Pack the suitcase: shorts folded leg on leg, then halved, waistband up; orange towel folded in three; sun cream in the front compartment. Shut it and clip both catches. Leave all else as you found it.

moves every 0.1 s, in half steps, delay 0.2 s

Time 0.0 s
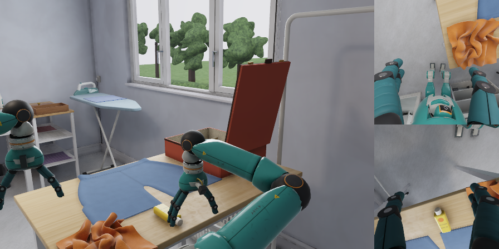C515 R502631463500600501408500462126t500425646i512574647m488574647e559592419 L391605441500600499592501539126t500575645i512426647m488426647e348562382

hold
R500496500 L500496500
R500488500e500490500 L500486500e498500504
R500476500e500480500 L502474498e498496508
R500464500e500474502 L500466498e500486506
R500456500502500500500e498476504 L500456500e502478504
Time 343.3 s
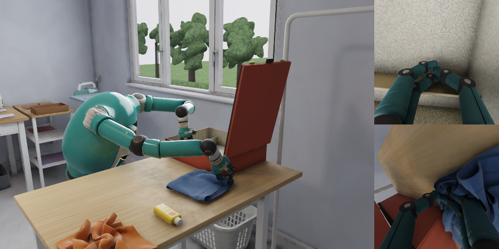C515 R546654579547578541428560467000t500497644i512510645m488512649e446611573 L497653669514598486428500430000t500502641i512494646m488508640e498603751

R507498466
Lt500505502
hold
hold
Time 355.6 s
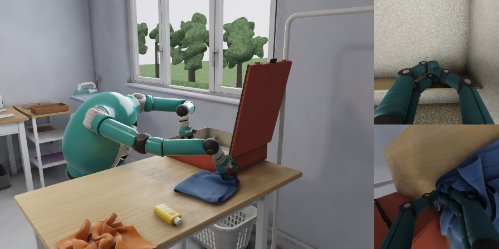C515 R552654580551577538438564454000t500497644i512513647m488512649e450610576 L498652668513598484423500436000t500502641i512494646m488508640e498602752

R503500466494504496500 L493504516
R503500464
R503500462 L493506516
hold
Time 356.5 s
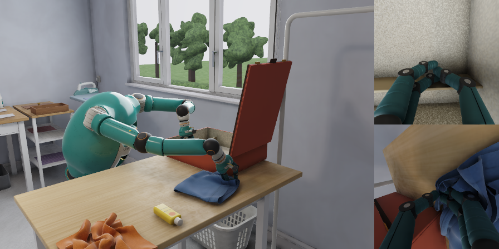C515 R552654580551577538439563453000t500497644i512513647m488511649e450609577 L498652668513598484423500436000t500502641i512494646m488508640e498602752

R503500458 L493506518
hold
R503500456
hold
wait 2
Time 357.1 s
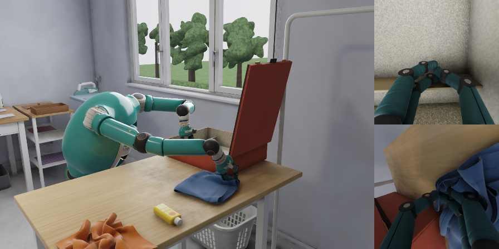C515 R552654580551577538440564452000t500497644i512513647m488511650e450609577 L498652668513598484423500436000t500502641i512494646m488509640e498602752

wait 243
R512498438486506490500 L483506535
R519498419480506485500 L477506547
R500500500500500500500 L500500500500500500500
R502500496
L500496502
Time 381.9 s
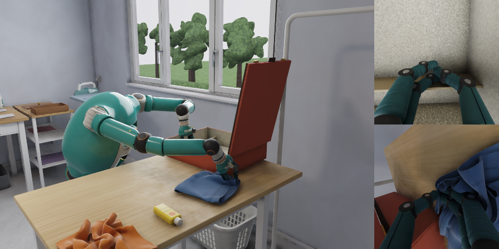C515 R552654580551577538440564451000t500496644i512513647m488511649e450610577 L498652669513598484422500438000t500502641i512494646m488509640e498602751

hold
hold
L508500498498496498500
L518498491498494498500
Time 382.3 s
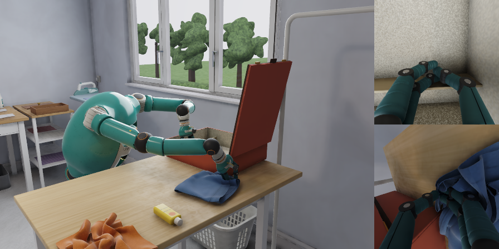C515 R552654581551577538440564451000t500497644i512513647m488511649e450609577 L498651668513598483422500437000t500502641i512494646m488508640e498602752

L529496479496492496500
L539498469496490496500
L541500467496492496500
L541500467496494496500
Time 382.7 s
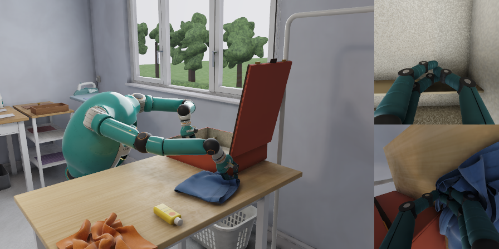C515 R552654581551577538440564451000t500497644i512513647m488511649e450609577 L504651664516597482426500433000t500502641i512494646m488508640e498603749

L541500465496498496500
L541502463494498494500
L541502465494498494500
L539504465496500496500
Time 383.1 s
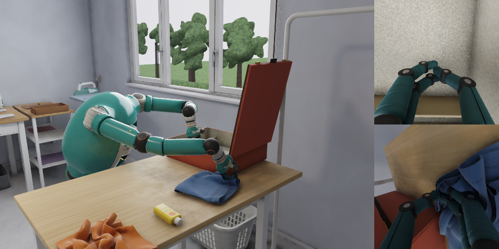C515 R552654581551577538440564451000t500497644i512513647m488511649e450609577 L513651657519596479428500431000t500502641i512494646m488508640e499603743

L539504465496500494500
L539504463496498494500
L539504465496498496500
L537506465496500496500
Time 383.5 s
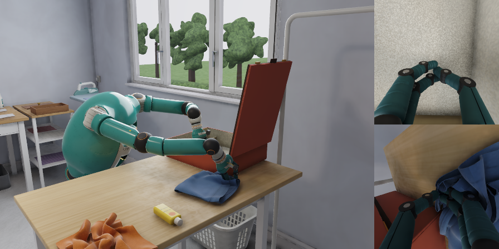C515 R552654581551577538440564451000t500497644i512513647m488511649e450609577 L520652650522595477428500431000t500502641i512494646m488508640e499604736

L533510469
L529512473
L521512479
L516508486
